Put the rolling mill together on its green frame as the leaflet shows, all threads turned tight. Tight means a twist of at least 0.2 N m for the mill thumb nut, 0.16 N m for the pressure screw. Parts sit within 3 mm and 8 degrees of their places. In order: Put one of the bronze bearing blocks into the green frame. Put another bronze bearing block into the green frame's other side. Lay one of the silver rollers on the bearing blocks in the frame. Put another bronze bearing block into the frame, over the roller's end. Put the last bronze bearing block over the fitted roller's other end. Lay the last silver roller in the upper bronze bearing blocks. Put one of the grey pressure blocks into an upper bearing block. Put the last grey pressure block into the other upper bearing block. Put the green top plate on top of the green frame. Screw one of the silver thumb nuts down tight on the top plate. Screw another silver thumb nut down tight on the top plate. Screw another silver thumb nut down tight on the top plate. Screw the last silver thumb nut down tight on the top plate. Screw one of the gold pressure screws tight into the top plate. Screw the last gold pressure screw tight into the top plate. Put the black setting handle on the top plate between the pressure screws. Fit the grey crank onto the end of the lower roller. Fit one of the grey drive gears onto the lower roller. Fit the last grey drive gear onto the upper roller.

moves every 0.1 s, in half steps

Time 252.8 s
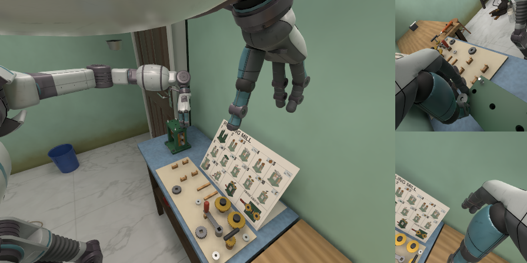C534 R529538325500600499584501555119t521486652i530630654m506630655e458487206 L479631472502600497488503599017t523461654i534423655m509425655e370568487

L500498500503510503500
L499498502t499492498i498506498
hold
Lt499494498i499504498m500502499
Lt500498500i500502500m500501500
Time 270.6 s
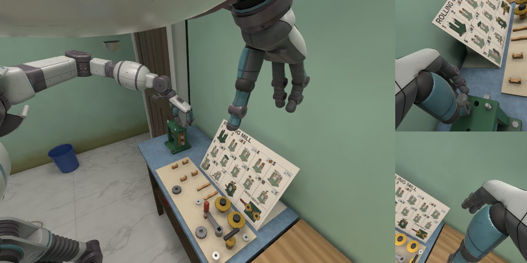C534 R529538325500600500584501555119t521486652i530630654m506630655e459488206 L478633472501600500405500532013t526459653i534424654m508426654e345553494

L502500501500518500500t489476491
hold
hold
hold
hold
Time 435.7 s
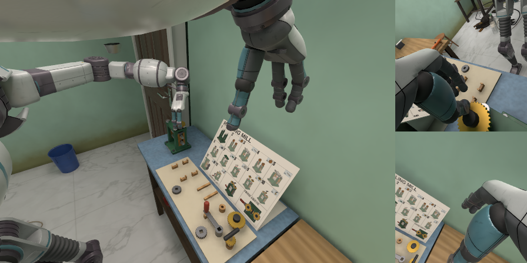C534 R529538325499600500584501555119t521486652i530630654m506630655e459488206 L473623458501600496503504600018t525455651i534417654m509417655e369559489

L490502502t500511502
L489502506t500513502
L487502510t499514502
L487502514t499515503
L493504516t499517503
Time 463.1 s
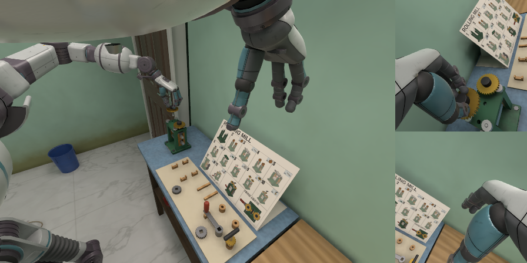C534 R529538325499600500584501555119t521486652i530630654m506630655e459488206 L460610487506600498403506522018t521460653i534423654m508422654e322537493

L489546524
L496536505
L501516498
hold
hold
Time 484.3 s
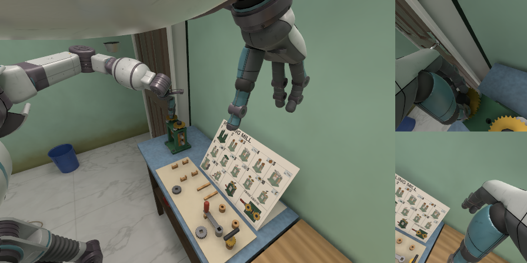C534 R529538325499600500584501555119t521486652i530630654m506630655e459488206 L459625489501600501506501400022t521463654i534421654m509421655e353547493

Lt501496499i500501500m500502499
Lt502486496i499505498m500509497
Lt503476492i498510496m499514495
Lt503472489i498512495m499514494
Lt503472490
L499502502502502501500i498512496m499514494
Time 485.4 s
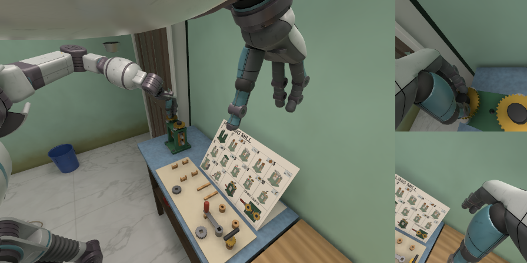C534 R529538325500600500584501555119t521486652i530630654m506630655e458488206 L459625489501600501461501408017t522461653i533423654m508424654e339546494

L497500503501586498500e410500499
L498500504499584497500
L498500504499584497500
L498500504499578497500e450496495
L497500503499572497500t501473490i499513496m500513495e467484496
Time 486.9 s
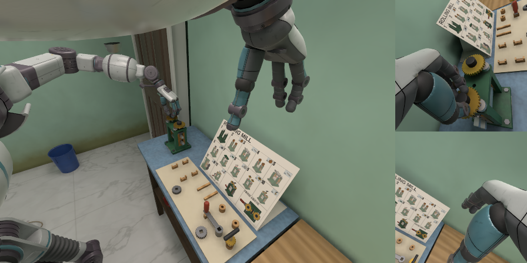C534 R529538325500600500584501555119t521486652i530630654m506630655e458488206 L458625490503600498412503548017t522460653i534423654m509423655e327549494

L503500503500550500500e543510502
L503500503500550500500
L504500502500550500500
L504500502499550502500
L502500501499550502500e558504497
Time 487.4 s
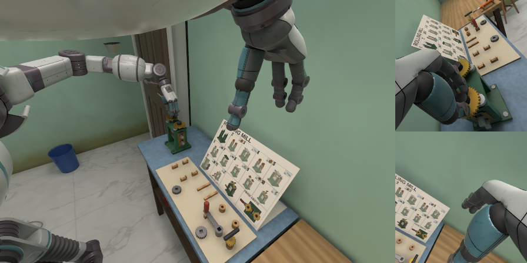C534 R529538325500600499584501555119t521486652i530630654m506630655e459488206 L459625490503600497440504580017t522460653i534423654m509423655e338552494

L502500501500550500500
L502500501500550500500
L502500501500550500500
L504500502501550503500e563500491
L504500502501550503500
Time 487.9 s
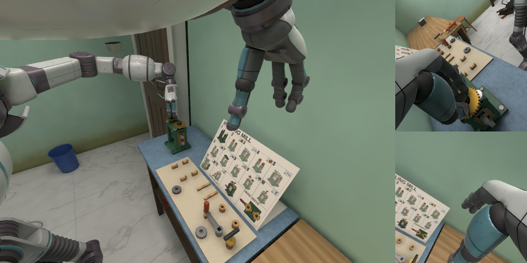C534 R529538325500600499584501555119t521486652i530630654m506630655e459488206 L459625490502600496479504598017t522460653i534423654m509423655e352553493

L502500501501550503500
L502500501500550500500
L502500501500550500500t500474491m499514494e556496488
L503500499502544501500
L502500501501526503500
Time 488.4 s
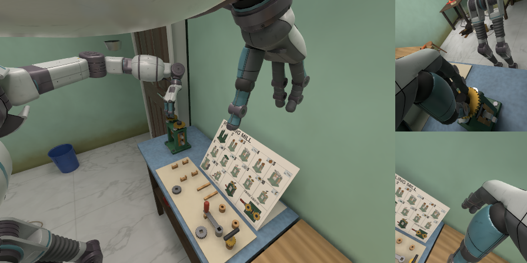C534 R529538325500600499584501555119t521486652i530630654m506630655e458488206 L459625490501600496520504598017t521460653i534423654m509423655e365553490

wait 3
Lt500484495i498508497m500509496
Lt500497500i500501500m500502500
Lt500501500i500499500m500499500
hold
Lt500501499i500500499m500499499
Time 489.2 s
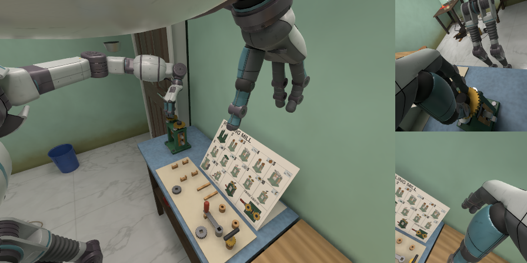C534 R529538325499600500584501555119t521486652i530630654m506630655e458488206 L459625490500600496524504597021t522462653i534420654m509421655e367553490

Li500499500
L500500500t500504500i500496500m500496500
Lt500506500i499494500m500495500
Lt500506501m500495500
Lt500503500i500499500m500498499
L500500500500482500500i500502500m500501500
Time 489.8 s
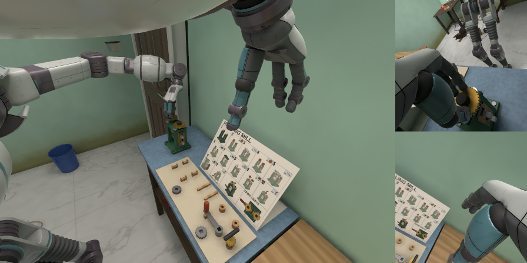C534 R529538325499600500584501555119t521486652i530630654m506630655e458488206 L459625490500600496523504597032t521468653i534415654m509416654e367553490

L498496499500438500500t500499500m500501500e434496516
L495494502500398500500
L492494503501378498500e359490522
L493496501499378497500
L496496498499390497500e374482507
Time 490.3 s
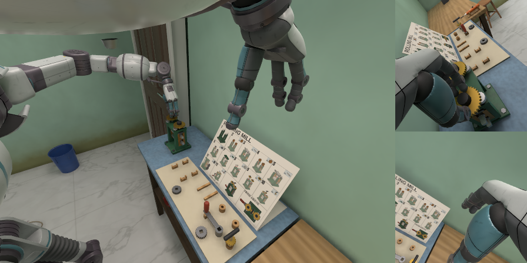C534 R528538325500600500584500555119t521486652i530630654m506630655e458488206 L459624490500600498440502580030t521467653i534417654m509416654e343551494

L497500497499400497500
L500500496500414496500e413478498
L501496498500428496500
L499498497500438496500
L496500498499440497500e467476496
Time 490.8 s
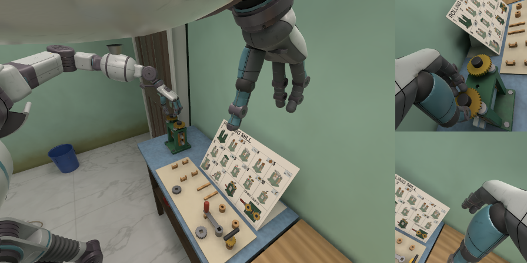C534 R529538325499600500584501555119t521486652i530630654m506630655e459488206 L459624490502600498404502526030t521467653i534417654m509416654e325546494

L496500498501440498500
L498500499501442498500
L500502496501442498500e481508498
L502500496501442498500e489524500
L500500500502440501500
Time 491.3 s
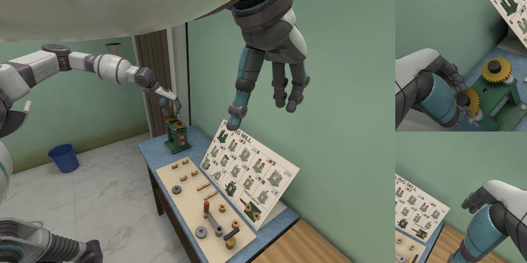C534 R529538325499600500584501555119t521486652i530630654m506630655e459488206 L458624489503600499403502476030t521467653i534417654m509416654e320545493

L500500500502434501500
L501498498503428499500
L503498499503424499500
L503500499502414501500e566498505
L503500497501402503500
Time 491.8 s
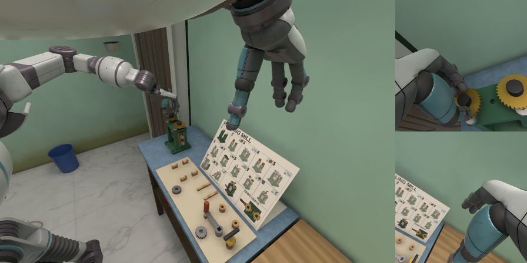C534 R529538325500600499584501555119t521486652i530630654m506630655e459488206 L458624489503600500438501421030t521467653i534417654m509417654e327547494

L505502498501390503500e618496500
L505502498503382503500
L504502500503402503500e616504491
L502506496502446505500
L500504500
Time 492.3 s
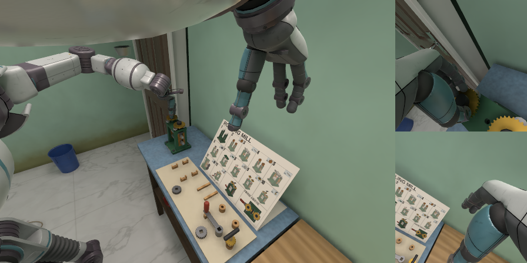C534 R529539325499600499584501555119t521486652i530630654m506630655e459488206 L459625489501600501506501400030t521467653i534417654m509417654e351548493

hold
L497500501
hold
hold
hold
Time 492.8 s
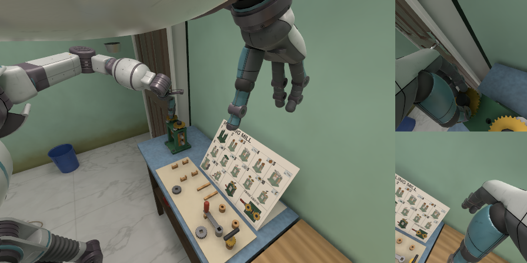C534 R529538325499600500584501555119t521486652i530630654m506630655e459488206 L459625489500600501506501400030t521467653i534417654m509417654e352548493

hold
Lt500497500i500502500m500503500
L498500499t500496500i500504500m500505500
Lt500496500
L498502499t500496500i500504500m500505500
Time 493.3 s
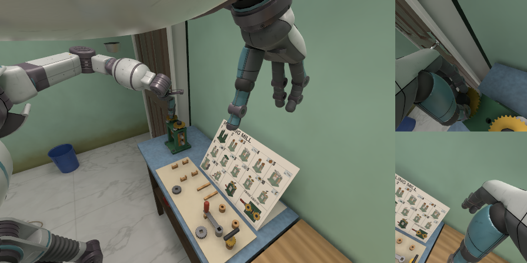C534 R529538325499600500584501555119t521486652i530630654m506630655e459488206 L459625489500600501506501400022t522463653i534421654m509421655e353548493

Lt500496500i500504500m500505500
Lt500501500i500499500m501500500
Lt501490497i499503499m500504498
Lt502480493i498508497m499509495
Lt502473490i498513496m499513494
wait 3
L499498502500510500500
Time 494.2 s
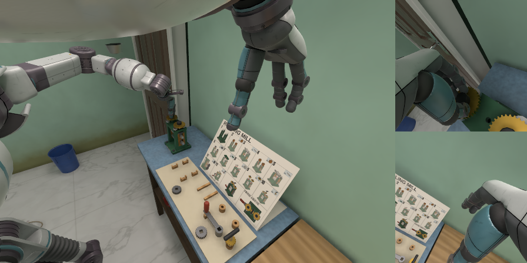C534 R529538325499600500584501555119t521486652i530630654m506630655e459488206 L459625489500600501506501400017t522460652i533422654m509423654e352548493

L499498502502530501500
L499498502503546499500
L499498502501552498500e443492505
L499498502499552497500
L499498502500554500500
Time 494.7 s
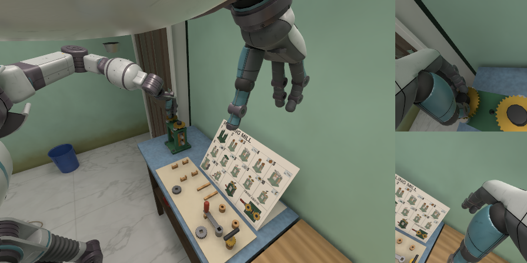C534 R529538325499600500584501555119t521486652i530630654m506630655e459488206 L458625489501600502467502405017t522460652i533422654m509423654e342547494

L499498502500554500500
L499498502501554498500
L499498502499552497500e444496499
L498498504499552497500
L498498504499554497500
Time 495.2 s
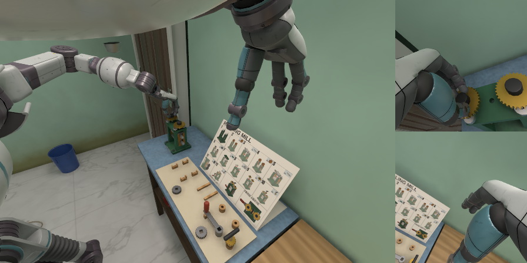C534 R529538325499600500584501555119t521486652i530630654m506630655e459488206 L458625489502600501429502429017t522460652i533422654m509423654e329547494

L499498502501554498500
L499498502500554500500
L499498502498552499500e469492497
L499498502498552499500
L499498502498552499500
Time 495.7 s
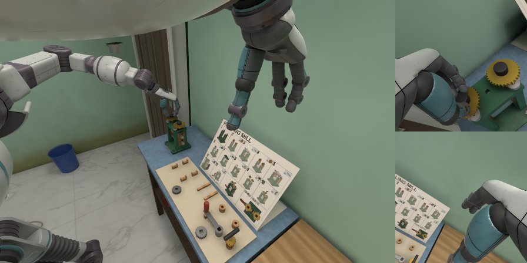C534 R529538325499600500584501555119t521486652i530630654m506630655e459488206 L458625489502600500405502467017t523460652i533422654m509424654e321546493

L499498502500554500500
L500498500498554499500
L502498501498554499500t499476492i498514496
L503498499498552499500
L501498498501546498500e514504502
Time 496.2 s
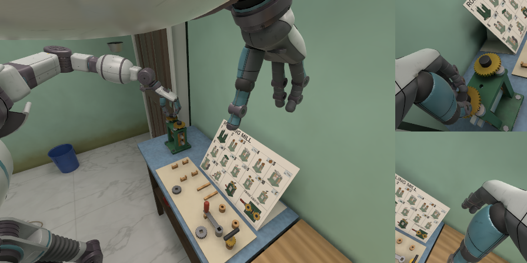C534 R529538325499600499584501555119t521486652i530630654m506630655e459488206 L458625490503600499401503511017t527460652i533420655m508425653e321547493

L502498496501534498500t495476491i498515495m500509496
L502498496500524500500
L501498498500498500500t492477492
hold
hold
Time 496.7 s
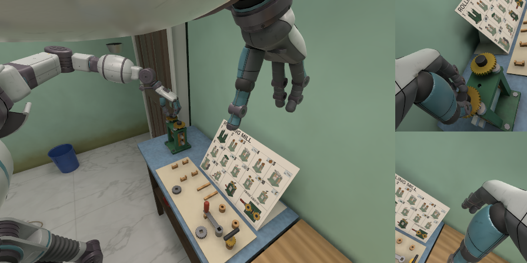C534 R529538325499600500584501555119t521486652i530630654m506630655e459488206 L458625490504600499402504518017t526460653i533421655m508425654e322547494

hold
Lt492477491
hold
L501500498500510500500
L501500498500520500500t491477491
L501498498500520500500
hold
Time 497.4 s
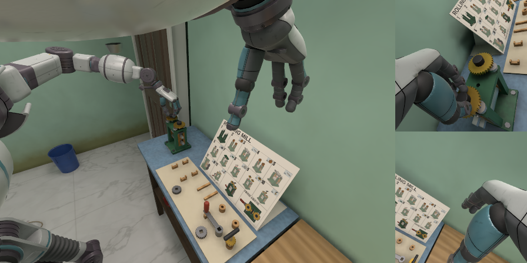C534 R529538325499600499584501555119t521486652i530630654m506630655e459488206 L458625490504600499404504527016t526460653i533421655m508425654e323548494

Lt489477491m501508496
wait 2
Lt494487496i499509498m500505498
Lt500499500i500501500m500501500
Lt501500500i500499500m500499500
Lt501500500
Lt500500499i500499499m500499499
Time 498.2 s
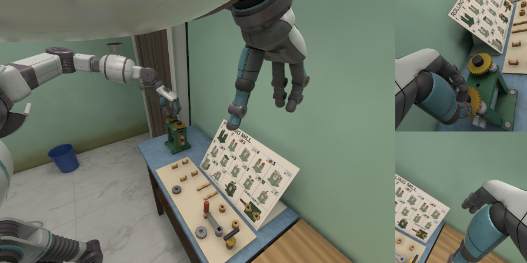C534 R529538325499600500584501555119t521486652i530630654m506630655e459488206 L458625490504600499404504528020t526462653i534419655m508424654e323548494

Lt500500499i500499500m500499500
Lt500503500i500496500m500496500
Lt500504500m500495500
Li500498500
Lt498502500i500501500m500497500
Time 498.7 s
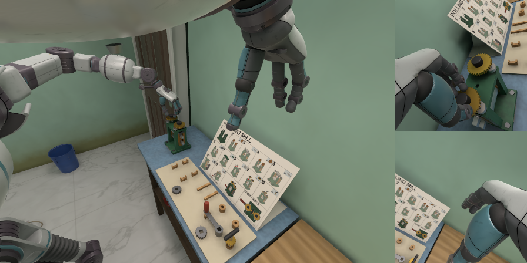C534 R529538325499600500584501555119t521486652i530630654m506630655e459488206 L458625490503600499404504529029t526466653i534416655m508418654e323548494

Lt497501500i500501500
Lm501498501
Lt497501501
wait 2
Re497484501 L502478496t499499500i500501500m500501500e500480496
L506458487
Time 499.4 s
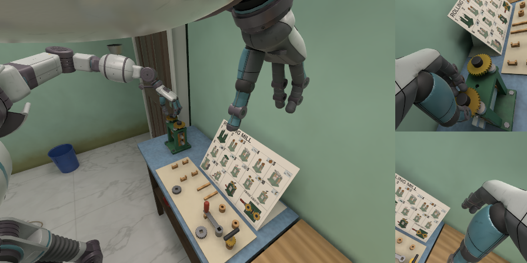C534 R529538325499600499584501555119t521486652i530630654m506630655e459488206 L459622489504600499404504528030t522467654i534417655m509417655e323548494

L520452454501504498500i500501500
L529486416499510502500
L544496397499512502500e551490503
L550494393502514501500e558484502
L546500391502514501500e565486501
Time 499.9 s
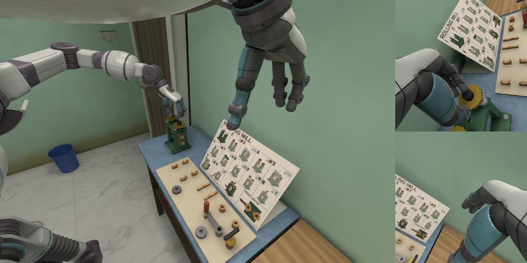C534 R529538325500600499584501555119t521486652i530630654m506630655e458486206 L468618468503600500407503537029t521466653i534417655m509417655e332543494

L544502392500516500500e568494500
L546498393498516499500e571492497
L544498392498516499500e573492493
L544500392499516502500e581494490
L546500393499518502500e582496488
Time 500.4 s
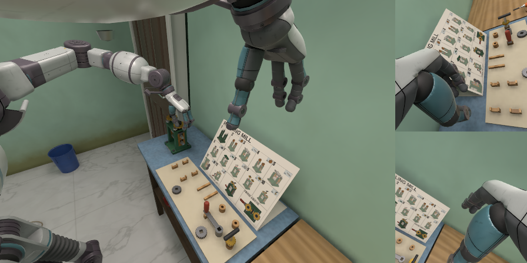C534 R529538325500600499584501555119t521486652i530630654m506630655e458486206 L479617441502600499413502549029t521466653i534417655m509417655e350541492

L546502391500518500500e588496485
L546500393500516500500e585494481
L544500392500516500500e587496477
L544498392500516500500e589496472
L544500392498516499500e591498468
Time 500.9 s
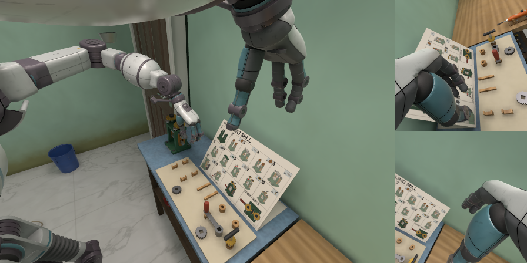C534 R529538325500600499584501555119t521486652i530630654m506630655e458486206 L490618415501600499421501561029t521466653i534417655m509417655e372540487

L546500393498516499500e591500464
L546506393500516500500e592504460
L546508393500514500500e592504456
L546510393500514500500e590506450
L545512395498512499500e587508447
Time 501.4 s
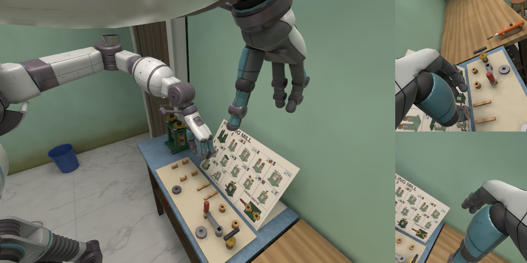C534 R529538325499600499584501555119t521486652i530630654m506630655e458486206 L502619388500600499430501571029t521466653i534417655m509417655e395540477

L544514392499512497500e584512444
L543522394500512500500e584518439
L545522395500512500500e584518435
L545522395500510500500e579518430
L543526394499510497500e576522429
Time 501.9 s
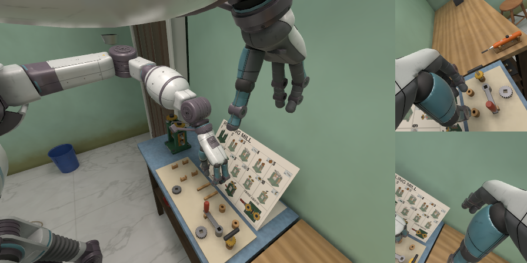C534 R529539325499600499584501555119t521486652i530630654m506630655e458486207 L513625362499600499437500577029t521466653i534417655m509417655e417544461

L545522395499510497500e571522424
L542524396501512498500e568526421
L542524396500510500500e565528417
L541522402500510500500e558528419
L539520412498508499500e550526424
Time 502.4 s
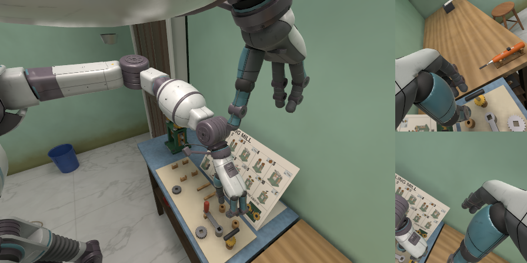C534 R529538325499600499584501555119t521486652i530630654m506630655e458486206 L524630336499600499444500583029t521466653i534417655m509417655e434550440

L528516432499508497500
L519512452
L508504477501502498500
L503500493
hold
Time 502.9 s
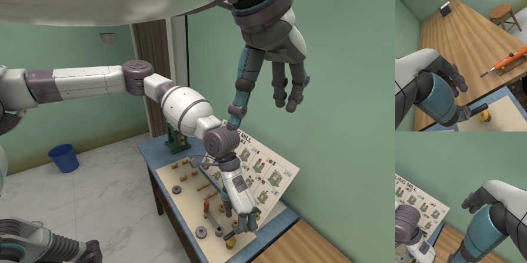C534 R529538325500600500584501555119t521486652i530630654m506630655e458486206 L527632328499600499447500585029t521466653i534417655m509417655e440553430

hold
hold
L500522500
L500544500
L500566500e504534491
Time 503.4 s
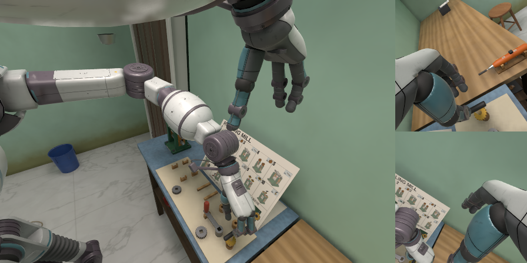C534 R529538325499600500584501555119t521486652i530630654m506630655e458486206 L527638328499600499447500585029t521466653i534417655m509417655e440556430

L503570499501500498500e500548491
L503568499e494566493
L501562498e494564495
L500544500e495546496
L500532500e495536496
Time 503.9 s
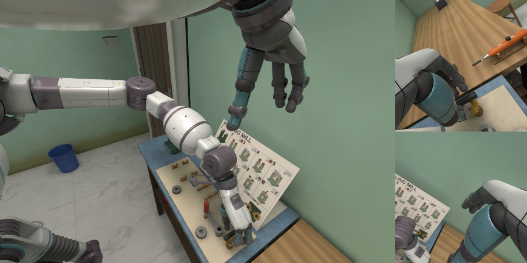C534 R529538325499600500584501555119t521486652i530630654m506630655e458487206 L528653328500600500447500585029t521466653i534417655m509417655e439570428

L500516500e495522498
Le498508499
hold
L500500500
hold
Lt500496500i500503500m500504500
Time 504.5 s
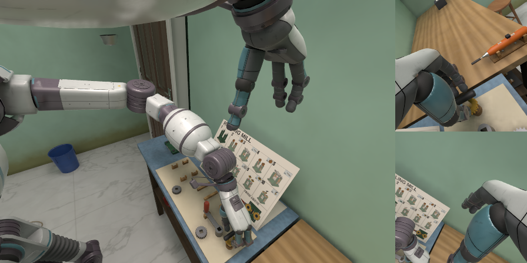C534 R529538325499600500584501555119t521486652i530630654m506630655e458486206 L528654328500600500447500585029t521466653i534417655m509417655e439572428

Lt500494500i500505500m500505500
Li500505500m500505500
Lt500495500i500505500m500505500
Lt500495500i500505500m500505500
Lt500495500i500505500m500505500
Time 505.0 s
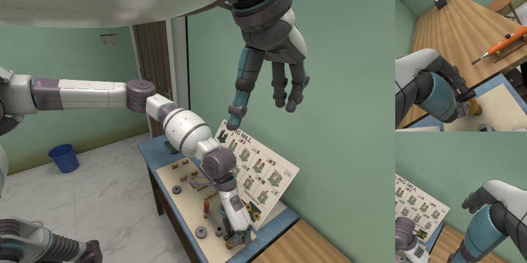C534 R529538325499600500584501555119t521486652i530630654m506630655e458486206 L528654328500600500447500585014t522459654i534424655m509425655e439572428

Lt500495500i500505500m500506500
Lt500500499i500506500m500501500
Lt501490497i499504499m500504498
Lt502480493i498507497m499508496
Lt503471490i498510495m499512494
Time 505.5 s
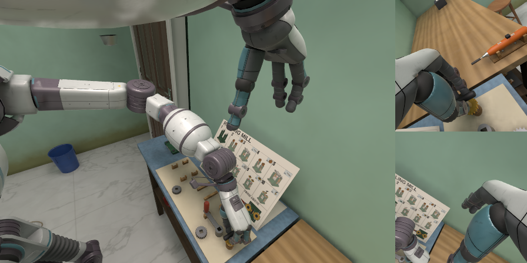C534 R529538325499600500584501555119t521486652i530630654m506630655e458486206 L528654328500600500447500585009t522457653i534428655m509428655e439572428

Lt503474490i498511495
Lt503474490i498513495m499512494
hold
L500486500
L500462500
